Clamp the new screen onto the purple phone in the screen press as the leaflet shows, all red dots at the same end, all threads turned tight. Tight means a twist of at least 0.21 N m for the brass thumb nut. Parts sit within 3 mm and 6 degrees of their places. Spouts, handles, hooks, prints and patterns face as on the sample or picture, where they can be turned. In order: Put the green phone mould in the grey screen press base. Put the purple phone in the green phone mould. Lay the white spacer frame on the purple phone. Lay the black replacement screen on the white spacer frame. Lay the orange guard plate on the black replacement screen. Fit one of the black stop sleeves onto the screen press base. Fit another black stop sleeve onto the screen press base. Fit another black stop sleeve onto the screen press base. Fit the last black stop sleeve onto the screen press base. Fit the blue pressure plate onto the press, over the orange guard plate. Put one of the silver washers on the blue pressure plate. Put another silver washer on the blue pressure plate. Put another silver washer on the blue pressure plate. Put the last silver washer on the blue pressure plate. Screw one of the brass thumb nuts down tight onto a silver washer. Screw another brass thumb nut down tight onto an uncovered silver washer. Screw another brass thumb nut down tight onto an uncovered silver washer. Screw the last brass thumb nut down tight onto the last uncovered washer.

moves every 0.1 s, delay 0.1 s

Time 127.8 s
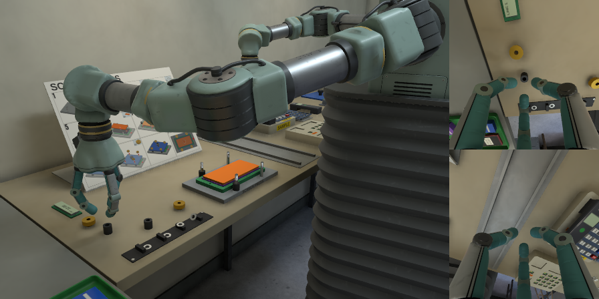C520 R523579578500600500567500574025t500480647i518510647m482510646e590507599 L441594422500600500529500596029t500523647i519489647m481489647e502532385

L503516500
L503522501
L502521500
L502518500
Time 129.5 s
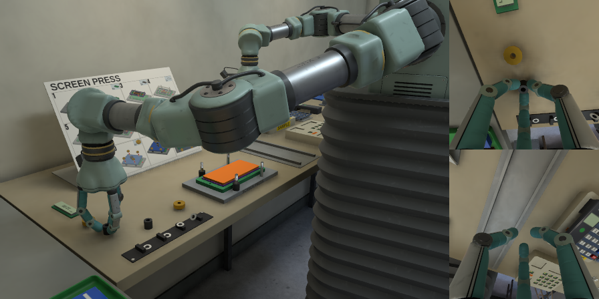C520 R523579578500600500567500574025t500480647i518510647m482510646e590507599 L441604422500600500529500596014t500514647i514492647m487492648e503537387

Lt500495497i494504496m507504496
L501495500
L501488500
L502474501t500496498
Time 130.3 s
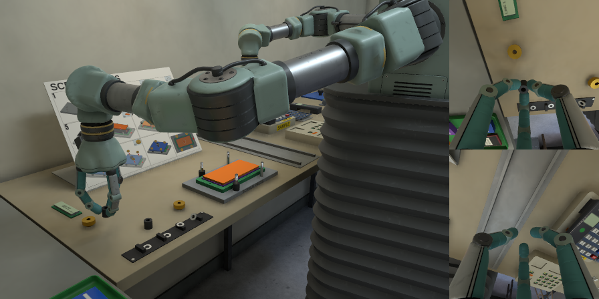C520 R523579578500600500567500574025t500480647i518510647m482510646e590507599 L442592422500600500529500596013t500514647i513493647m487493647e502532385

L551474537
L558487542e504507496
L561495545
L562497546
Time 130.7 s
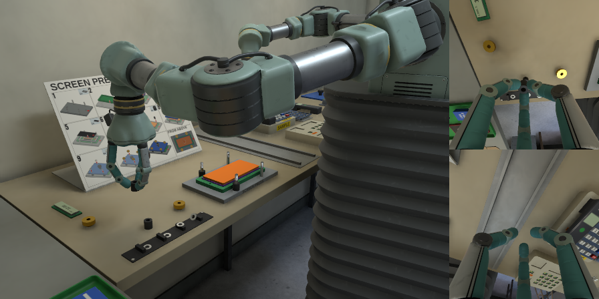C520 R523579578500600500567500574025t500480647i518510647m482510646e590507599 L457584434499600500529500596013t500514647i513493647m487493647e504528380

L563498547
L563498546
L563499546
L562499546
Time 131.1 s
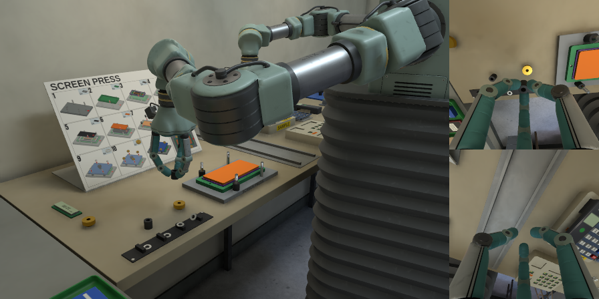C520 R523579578500600500567500574025t500480647i518510647m482510646e590507599 L476584448499600500529500596013t500514647i513493647m487493647e504532383

L562499546
L562499546e486507539
L562498546e485503544
L562498546e484499550
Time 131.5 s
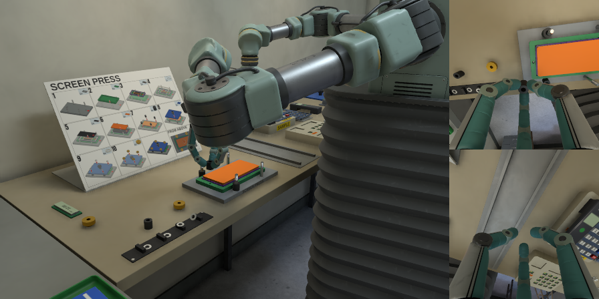C520 R523579578500600500567500574025t500480647i518510647m482510646e590507599 L498584464499600500529500596013t500514647i513493647m487493647e499536395

L562498546e486503556
L562499545e487501561
L560499544e490499565
L552502538e493498559
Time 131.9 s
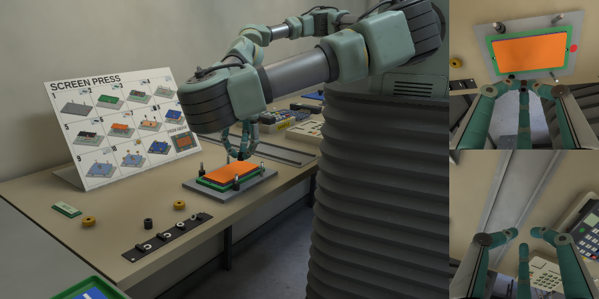C520 R523579578500600500567500574025t500480647i518510647m482510646e590507599 L515584477499600500529500596013t500514647i513493647m487493647e496536408

L540507528
L526510517
hold
hold
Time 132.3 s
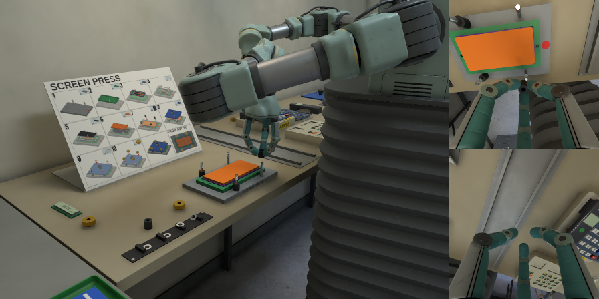C520 R523579578500600499567501574025t500480647i518510647m482510646e590507599 L527586486499600500529501596013t500514647i513493647m487493647e494537424

hold
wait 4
L500500499
L500500498
hold
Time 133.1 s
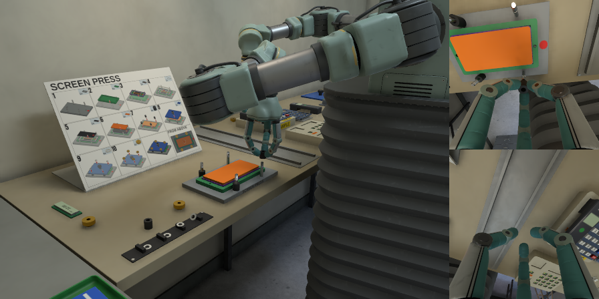C520 R523579578500600500567501574025t500480647i518510647m482510646e590507599 L527587487500600500529500596013t500514647i513493647m487493647e495538425

hold
hold
L500504500
L500508501
L500510501
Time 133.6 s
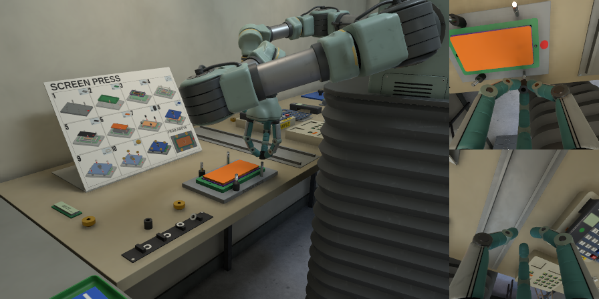C520 R523579578500600500567501574025t500480647i518510647m482510646e590507599 L527587486500600500529500596013t500514647i513493647m487493647e495538425

L501509501
hold
hold
hold
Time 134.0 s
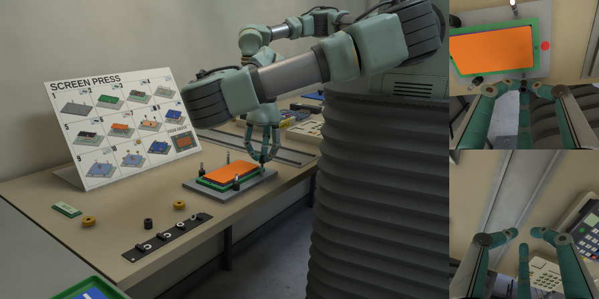C520 R523579578500600500567501574025t500480647i518510647m482510646e590507599 L527590487500600500529500596013t500514647i513493647m487493647e495540425

hold
L500508499e501501498
L500516499e501502497
L501523499
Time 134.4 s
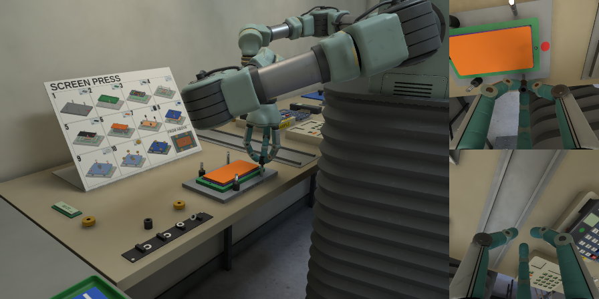C520 R523579578500600500567501574025t500480647i518510647m482510646e590507599 L527592487500600500529500596013t500514647i513493647m487493647e496540425

L501523499
L501517499
hold
hold
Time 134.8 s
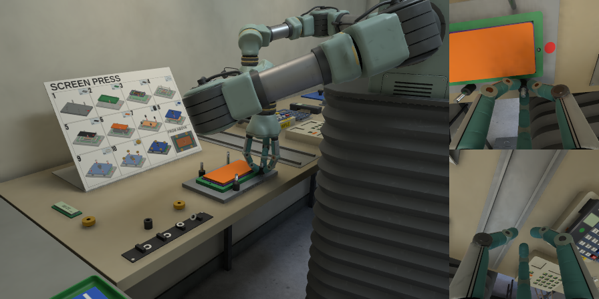C520 R523579578500600500567501574025t500480647i518510647m482510646e590507599 L527599487500600500529500596013t500514647i513493647m487493647e497542424

hold
hold
Lt500497499i496502498m505503497
Lt500499499i499501499m502501499
Lt500501500i501500500m499500500
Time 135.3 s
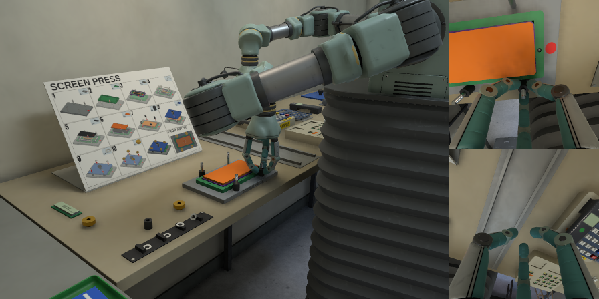C520 R523579578500600500567501574025t500480647i518510647m482510646e590507599 L527599487500600500529500596014t500514647i514493647m487493647e497543424

Lt500502500i502499500m498499500
Lt500503500i503498500m497498500
Lt500504500i503498500m496498500
Lt500504500m496498500
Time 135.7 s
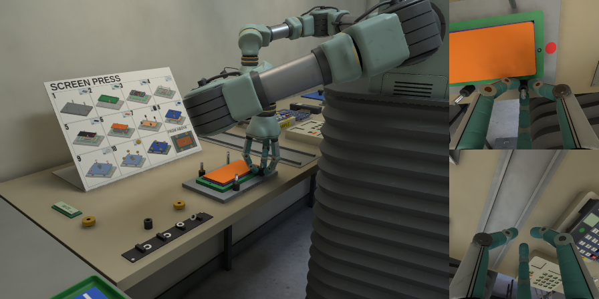C520 R523579578500600500567501574025t500480647i518510647m482510646e590507599 L527599487500600500529500596018t500516647i516492647m486492647e497543424

hold
Lm499499500
hold
L501497499
L501488499
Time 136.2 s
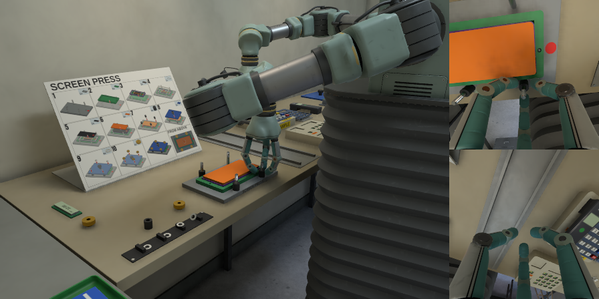C520 R523579578500600500567501574025t500480647i518510647m482510646e590507599 L527599487500600500529500596025t500520647i518490647m482490647e497543424

L500476499
L496462495
L490454490500502500500
L477461477500504500500
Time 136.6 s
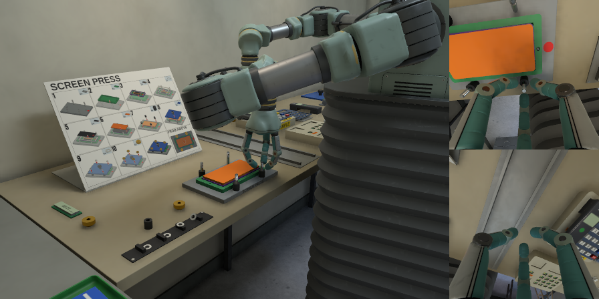C520 R523579578500600500567501574025t500480647i518510647m482510646e590507599 L527593487500600500529500596025t500520647i518490647m482490647e495539424

L464475465500506499500
L455488456500508499500
L451495452500509499500
L450498451500509500500
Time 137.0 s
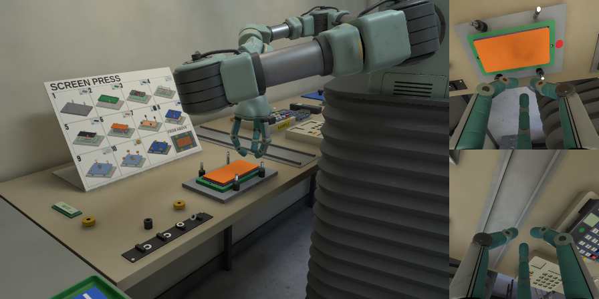C520 R523579578500600499567501574025t500480647i518510647m482510646e590507599 L515584476500600500536500593025t500520647i518490647m482490647e494528407

L449499451500509500500
L449499452500509501500
L449499452500509501500
L449498452500509501500
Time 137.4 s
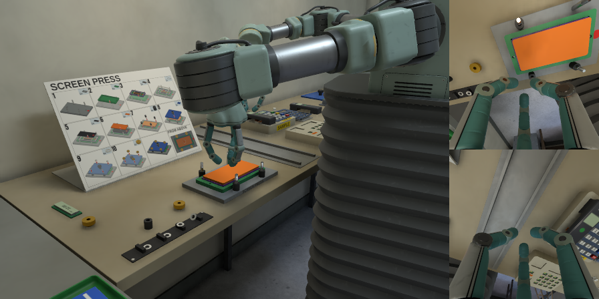C520 R523579578500600500567500574025t500480647i518510647m482510646e590507599 L501584463501600500544500590025t500520647i518490647m482490647e497524393

L450499451500509500500
L449499451500509500500
L449499451500509500500
L449498452500509501500
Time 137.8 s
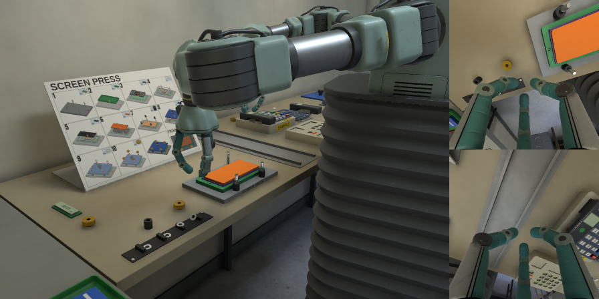C520 R523579578500600500567500574025t500480647i518510647m482510646e590507599 L482584446501600500553499585025t500520647i518490647m482490647e503519378

L450500452500509501500
L454508456500508501500
L461518462500507501500
L474526474
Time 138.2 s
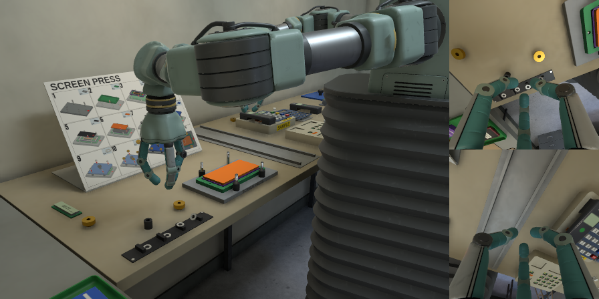C520 R523579578500600500567500574025t500480647i518510647m482510646e590507599 L466585432501600500561499579025t500520647i518490647m482490647e506517373

L486527485
L495519494
L499510498
hold
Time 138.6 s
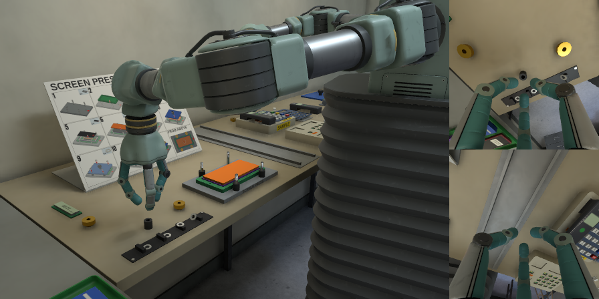C520 R523579578500600500567500574025t500480647i518510647m482510646e590507599 L461593426500600500563500578025t500520647i518490647m482490647e506520373

hold
L501498500500501500500
hold
hold
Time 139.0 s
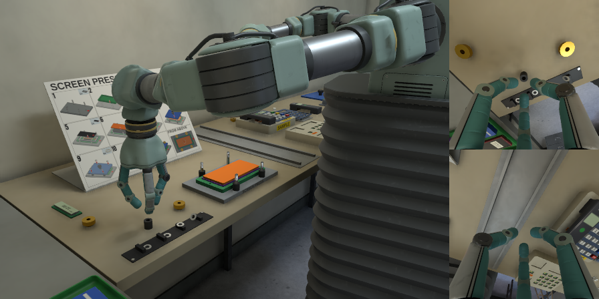C520 R523579578500600500567500574025t500480647i518510647m482510646e590507599 L461594426500600500563500577025t500520647i518490647m482490647e506520373

hold
L501508501t500502500i502498500m498499500
L501516501499500501500
L501522501i501499500
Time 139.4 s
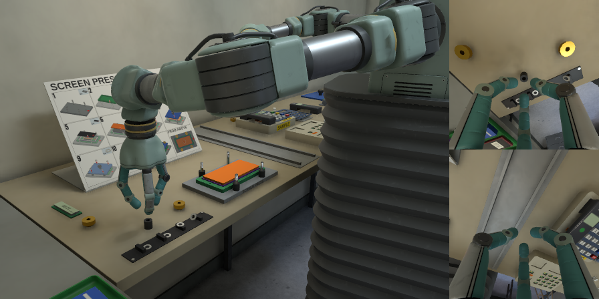C520 R523579578500600500567500574025t500480647i518510647m482510646e590507599 L461596426500600500564500577028t500522647i519489647m481489647e506521374

L501521501
L501518501
L502514501
L502509500
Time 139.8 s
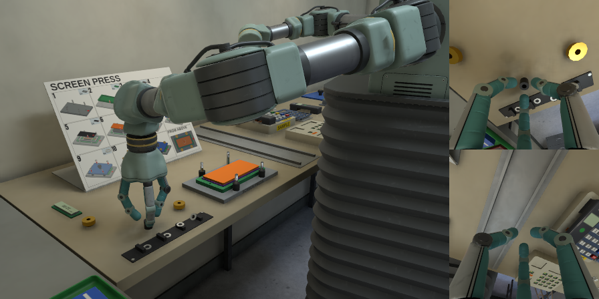C520 R523579578500600500567500574025t500480647i518510647m482510646e590507599 L461602427500600499564501577029t500522647i519489647m480489647e506524375

L502504500
hold
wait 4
L502497501
hold
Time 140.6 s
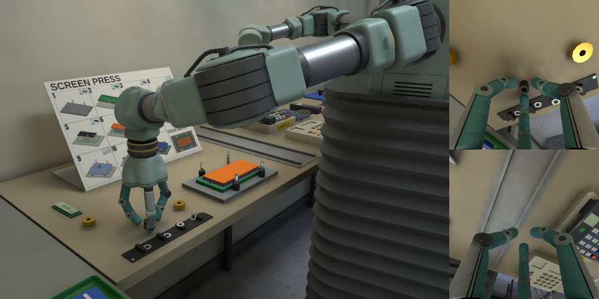C520 R523579578500600500567500574025t500480647i518510647m482510646e590507599 L461604427500600499564501577029t500522647i519489647m480489647e506525375

hold
L501498501
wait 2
Lt500494500i495503500m505503500
hold
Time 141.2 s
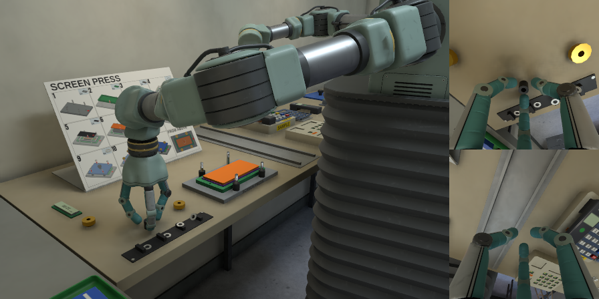C520 R523579578500600500567500574025t500480647i518510647m482510646e590507599 L461604427500600499564501577029t500522647i519489647m480489647e506525375

Lt500494500i495503500m505503500
Lt500494500i495503500m506503500
Lt500494500i495503500m506503500
Lt500499499i497502499m502501499
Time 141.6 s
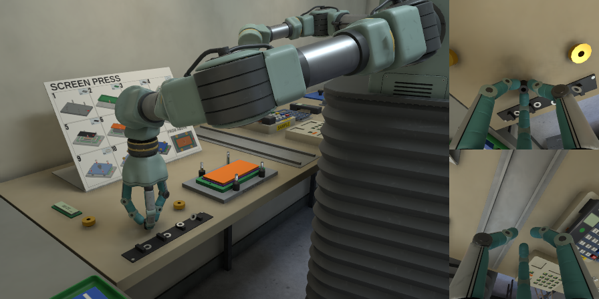C520 R523579578500600500567500574025t500480647i518510647m482510646e590507599 L461604427500600499564501577015t500514647i514492647m486492648e506525375

Lt500497498i495503497m505503497
Lt500495497i493504496m507504496
L501495500m507504496
L501489500i494503497
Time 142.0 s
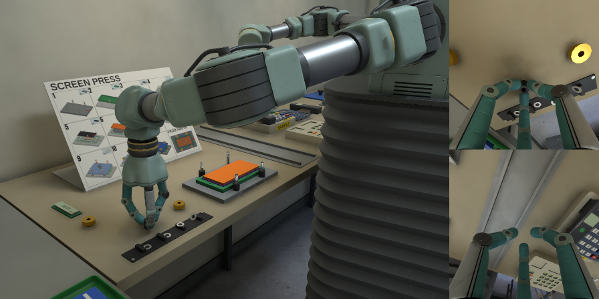C520 R523579578500600500567500574025t500480647i518510647m482510646e590507599 L461604427500600499564501577013t500514647i513493647m487493647e506525375

L502476500
L502462500
L506452508500501500500
L513449521500503500500
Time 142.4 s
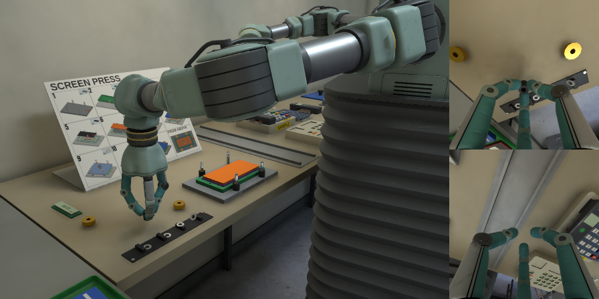C520 R523579578500600500567500574025t500480647i518510647m482510646e590507599 L461596427499600500564501577013t500514647i513493647m487493647e506522374

L521458537500505500500
L528472550500507500500
L533485559500508499500
L535493563500509499500
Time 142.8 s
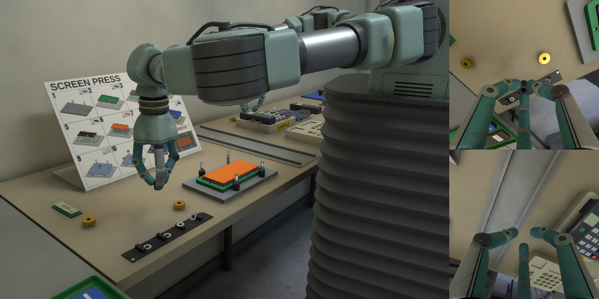C520 R523579578500600500567500574025t500480647i518510647m482510646e590507599 L467584438499600500568501573013t500514647i513493647m487493647e504517376

L536497564500509500500
L536499564500509500500e480510548
L537499565500509500500e481511552
L537499565500510500500
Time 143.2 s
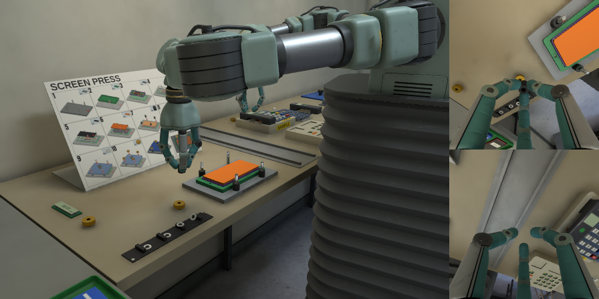C520 R523579578500600500567500574025t500480647i518510647m482510646e590507599 L479584461500600499575501566013t500514647i513493647m487493647e497519392

L537499565500510500500
L536499564500510500500
L536499564500509500500
L536499564501509500500
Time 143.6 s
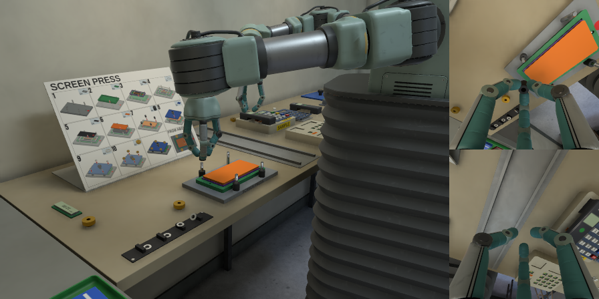C520 R523579578500600500567500574025t500480647i518510647m482510646e590507599 L490584481500600499582501557013t500514647i513493647m487493647e492521411

L536499563501509500500
L535499562501509500500
L530501553500508500500e504508560
L523506540500506500500e505509545
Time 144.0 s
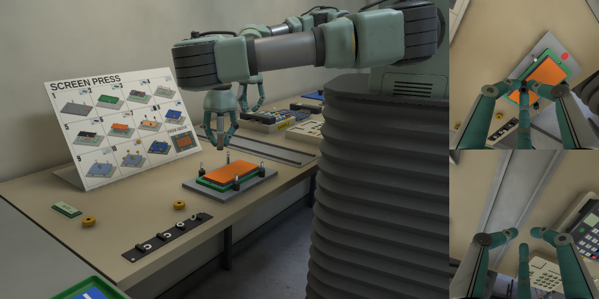C520 R523579578500600500567500574025t500480647i518510647m482510646e590507599 L500584498500600500587500550013t500514647i513493647m487493647e491522426

L515509525e505511528
hold
L504503504501501500500
L501500500
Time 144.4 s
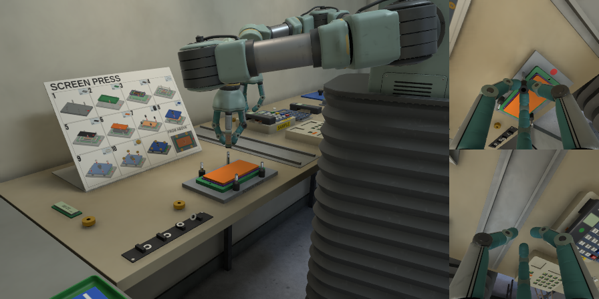C520 R523579578500600499567501574025t500480647i518510647m482510646e590507599 L505586507500600499589501546013t500514647i513493647m487493647e493525438

hold
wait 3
L500499498
L500499497
hold
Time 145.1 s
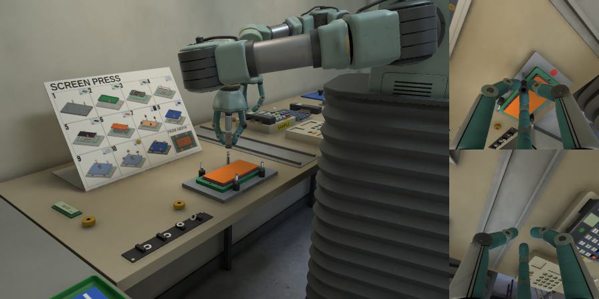C520 R523579578500600499567501574025t500480647i518510647m482510646e590507599 L505587507500600500589500546013t500514647i513493647m487493647e493525437

hold
Li493502497m505504497
hold
hold
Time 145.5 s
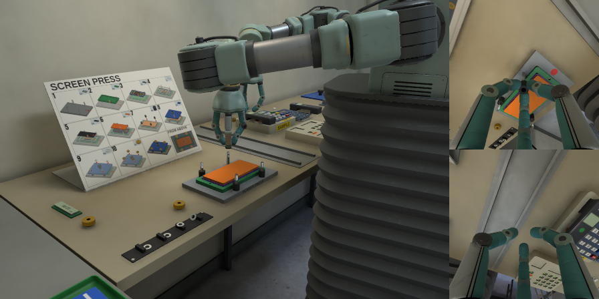C520 R523579578500600500567501574025t500480647i518510647m482510646e590507599 L505587507500600500589500546013t500514647i512492647m486493647e493525437

L500503499
L500507499i494504497m507503497
L500511498
L500513498
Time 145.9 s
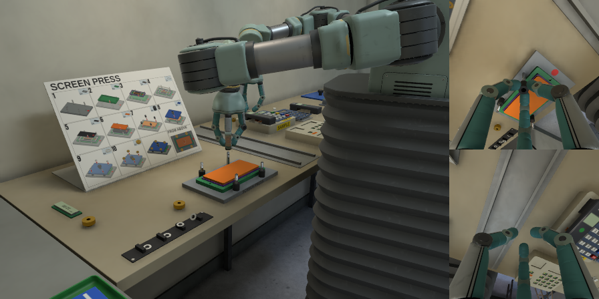C520 R523579578500600500567501574025t500480647i518510647m482510646e590507599 L504588507500600500589500546013t500514647i512492647m486493647e493526437

L501517499
L501521499
L501523499
L501522499500500500500
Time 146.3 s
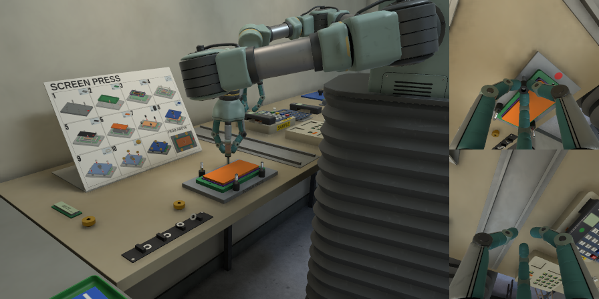C520 R523579578500600500567501574025t500480647i518510647m482510646e590507599 L504594507500600500589500546013t500514647i512493647m486493647e494529437

L501515499
hold
L501502499
hold
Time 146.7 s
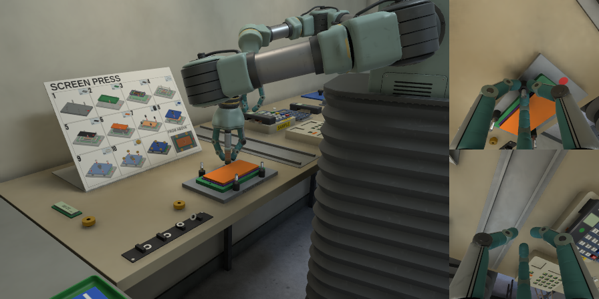C520 R523579578500600500567501574025t500480647i518510647m482510646e590507599 L504599507500600500589500546013t500514647i512493647m486493647e494532437

hold
hold
Lt500497499i496503498m505502498
Lt500499499i499501499m502501499
Lt500501500i501500500m499500500
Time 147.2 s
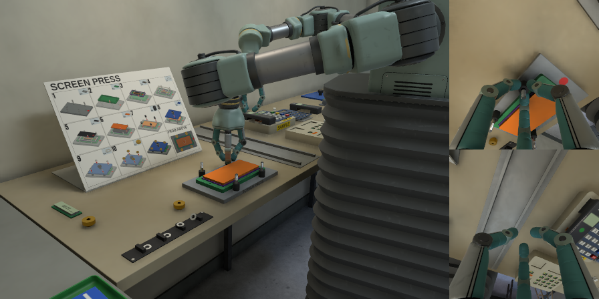C520 R523579578500600500567501574025t500480647i518510647m482510646e590507599 L504599507500600500589500546014t500514647i513493647m486493647e494532437

Lt500502500i502499500m498499500
Lt500503500i503498500m497498500
Lt500504500i503498500m496498500
Lt500504500i503498500m497498500
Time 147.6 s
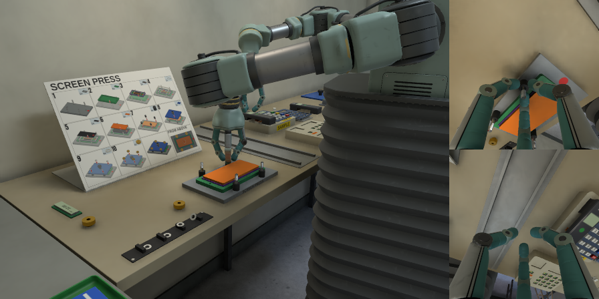C520 R523579578500600500567501574025t500480647i518510647m482510646e590507599 L504599506500600500589500546019t500517647i515491647m484491647e494532437

Lt500503500m499499500
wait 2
L500497499
L500490499
L500481499
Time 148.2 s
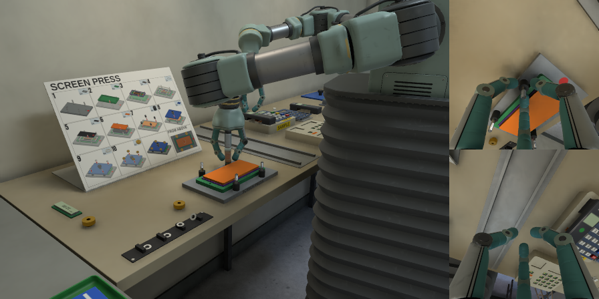C520 R523579578500600500567501574025t500480647i518510647m482510646e590507599 L504599506500600500589500546025t500520647i518490647m482490647e494532437

L501470499
L501462499
L501463500
L501468499e497484501
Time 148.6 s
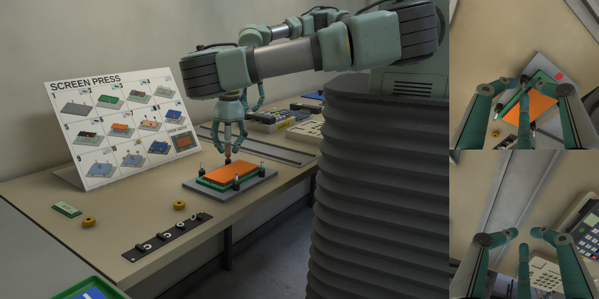C520 R523579578500600500567501574025t500480647i518510647m482510646e590507599 L504590506500600500589500546025t500520647i518490647m482490647e493526437

L501479499
hold
hold
hold
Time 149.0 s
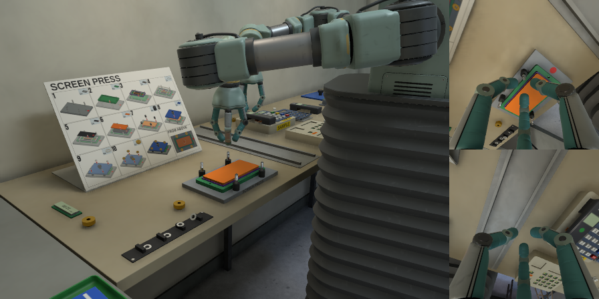C520 R523579578500600499567501574025t500480647i518510647m482510646e590507599 L504584506500600500589500546025t500520647i518490647m482490647e492523437

hold
B500499499
B499492492
B498479480
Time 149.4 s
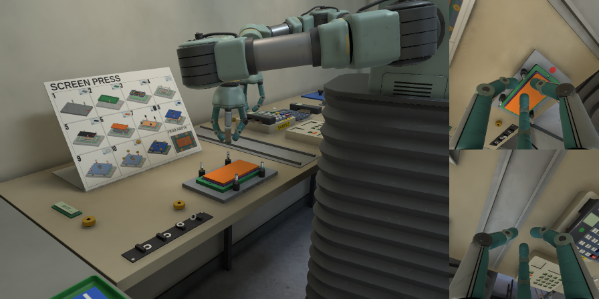C520 R523579578500600500567500574025t500480647i518510647m482510646e590507599 L505584507500600500589500546025t500520647i518490647m482490647e492523437

B496465467
L505498506 B495453456
B493446448
B493444446
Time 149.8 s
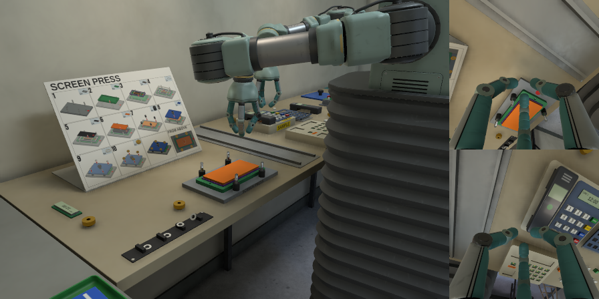C520 R549579605500600500576500565025t500480647i518510647m482510646e619507617 L522584536500600500594500534025t500520647i518490647m482490647e501523469

B493447449
B494455457
B496466467
B498481480
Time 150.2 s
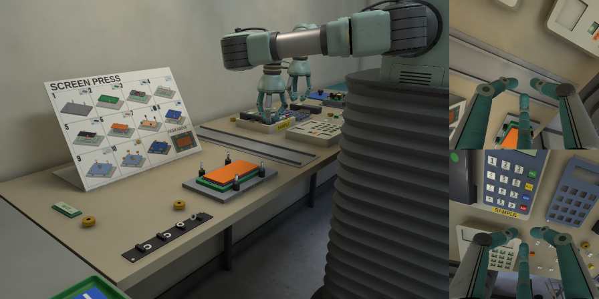C520 R580579628499600499584501555025t500480647i518510647m482510646e649507631 L544583563499600499598501522025t500520647i518490647m482490647e514523498

B500491490
B502488489
B504475478
B506461464
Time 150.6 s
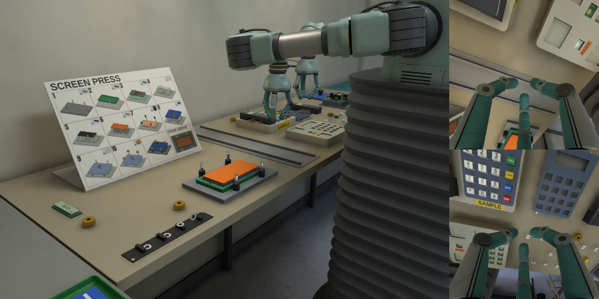C520 R587578633501600501586499551025t500480647i518510647m482510646e659507636 L548584570501600501598499518025t500520647i518490647m482490647e518523509

B507451454
B508444449
B508443448
B507448452
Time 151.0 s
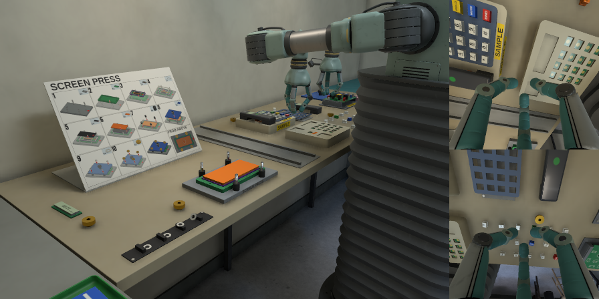C520 R619580657499600499592501540025t500480647i518510647m482510646e684507646 L573584600499600499600501505025t500520647i518490647m482490647e530523536

B506457459
B505469470
B503483483
B502492491
